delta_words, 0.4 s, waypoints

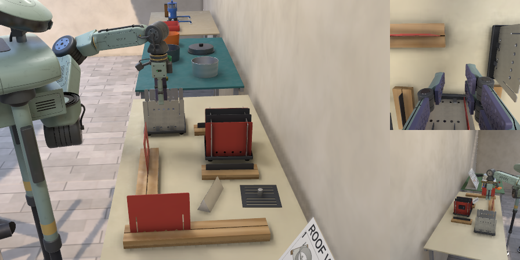R -138 581 1444, 0 100 1, -6 -1 100, 30. Base. Camera 805, -1 45 90, 100 2 0

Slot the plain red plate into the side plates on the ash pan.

R right 8 down 7 near 149 tipnear 1
